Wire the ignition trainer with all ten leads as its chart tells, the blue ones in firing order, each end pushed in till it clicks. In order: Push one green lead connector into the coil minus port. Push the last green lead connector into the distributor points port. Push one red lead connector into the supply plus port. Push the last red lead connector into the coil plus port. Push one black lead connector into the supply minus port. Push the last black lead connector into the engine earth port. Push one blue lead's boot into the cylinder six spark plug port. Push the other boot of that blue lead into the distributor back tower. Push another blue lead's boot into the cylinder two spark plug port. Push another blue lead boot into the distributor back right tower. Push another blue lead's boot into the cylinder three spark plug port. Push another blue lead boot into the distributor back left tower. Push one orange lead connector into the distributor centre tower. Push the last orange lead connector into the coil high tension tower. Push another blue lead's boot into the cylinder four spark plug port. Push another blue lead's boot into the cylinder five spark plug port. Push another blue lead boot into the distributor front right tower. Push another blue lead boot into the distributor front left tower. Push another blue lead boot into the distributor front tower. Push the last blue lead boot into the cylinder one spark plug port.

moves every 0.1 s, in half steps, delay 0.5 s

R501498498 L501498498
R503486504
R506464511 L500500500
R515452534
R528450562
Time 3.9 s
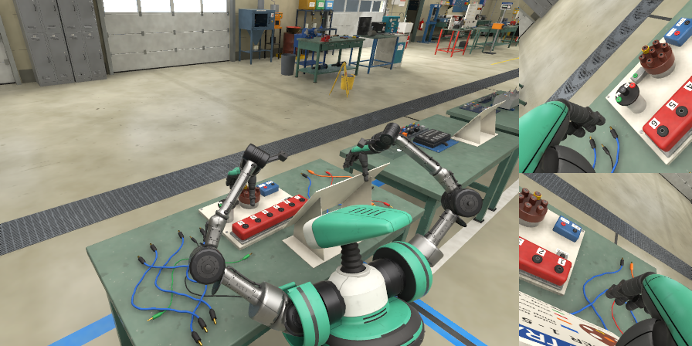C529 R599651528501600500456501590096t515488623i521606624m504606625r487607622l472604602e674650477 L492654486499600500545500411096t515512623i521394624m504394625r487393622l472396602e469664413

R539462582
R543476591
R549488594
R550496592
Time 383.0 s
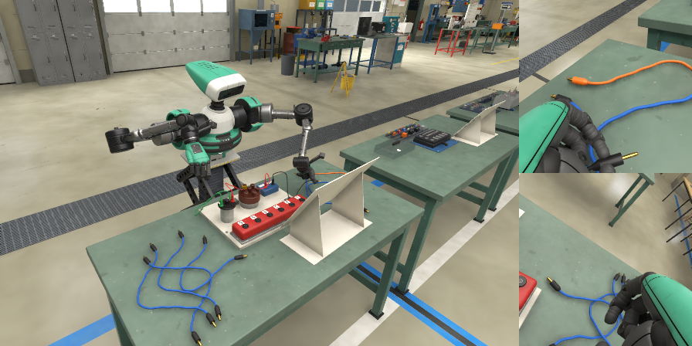C529 R451658518500600501552501415010t517529606i518564608m507544574r490540566l478539559e361640558 L579709615547588501511495401001t517466607i519445609m507455562r490458556l478458551e562637665

L478466476468466520500
L477474478468466520500
L478480481468466520500
L478486481468468520500
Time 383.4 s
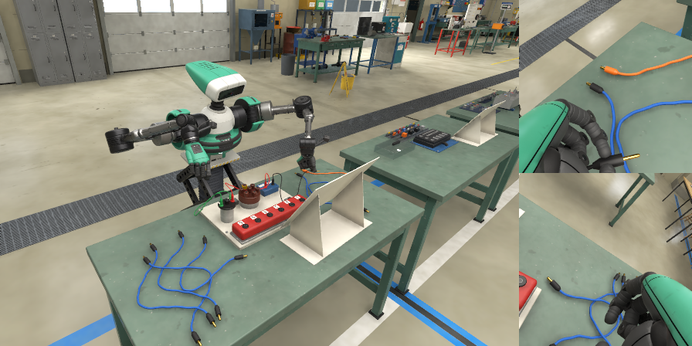C529 R451658518500600501552501415010t517529606i518564608m507544574r490540566l478539559e361640558 L574694609537593491534477409001t517466607i519445609m507455562r490457556l478458551e562631669

L477490478466468520500
L476494480466466520500
L476498480468466520500
L476502480468468520500
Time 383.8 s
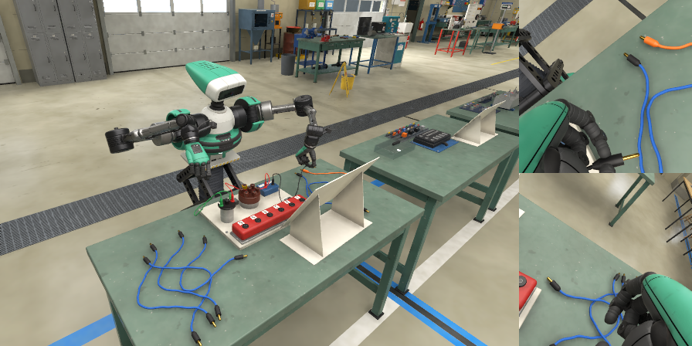C529 R451658518500600501552501415010t517529606i518564608m507544574r490540566l478539559e361640558 L568688603527593477559465427001t517466607i520445609m507455562r490457556l478458551e564632676

L476508480466468521500
L476510480466466521500
L476514480466466520500
L474518479466468520500
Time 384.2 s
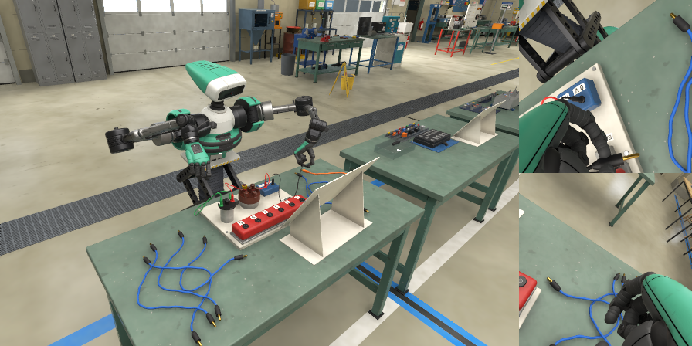C529 R451658518500600501552501415010t517529606i518564608m507544574r490540566l478539559e361640558 L563686598522589460579460454001t517466607i520445609m507455562r490457556l478458551e565636685

L473524478466468520500
L472530476466466520500
L472534476466466520500e492518536
L472540476466468520500
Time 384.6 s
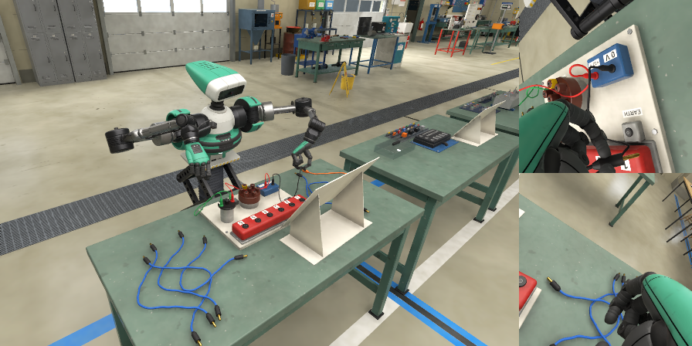C529 R451658518500600501552501415010t517529606i518564608m507544574r490540566l478539559e361640558 L558687592521581445593466485001t517466607i520445609m507455562r490457556l478458551e565642695

L471546477466468520500
L474554481473474516500
L479556483481482513500
L484550488488490507500
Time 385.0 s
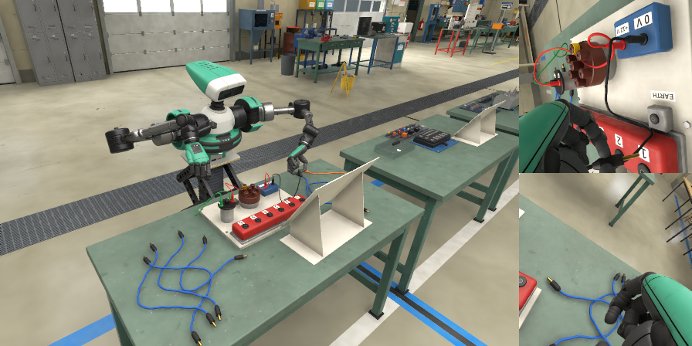C529 R451658518500600501552501415010t517529606i518564608m507544574r490540566l478539559e361640558 L553692587526569433597479516001t517466607i520445609m507455562r490457556l478458551e564647703

L491540496
L496524500t501490495i500510494r500500499
Lt501494497i500507496
hold
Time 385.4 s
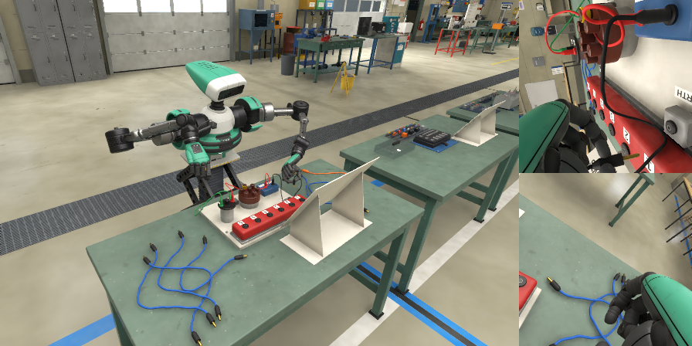C529 R451658518500600501552501415010t517529606i518564608m507544574r490540566l478539559e361640558 L548701582533558425592497538001t517466607i520445609m507455562r490457556l478458551e563651705

hold
L498502499
L497506501499500502500
L499508502498500504500
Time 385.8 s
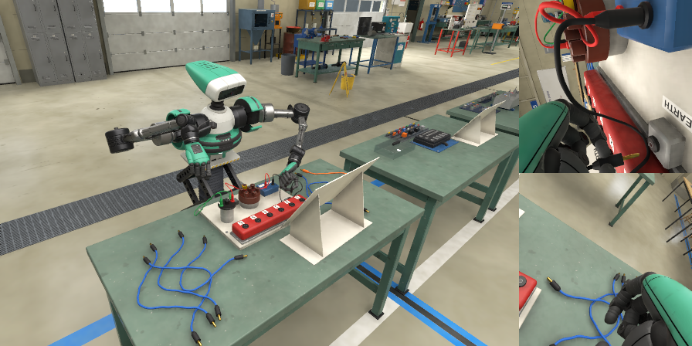C529 R451658518500600501552501415010t517529606i518564608m507544574r490540566l478539559e361640558 L546708580534556424591500541001t517466607i519445609m507455562r490457556l478458551e563653704

L499508502498500504500
L499510502
L497510501499500502500
L498508499
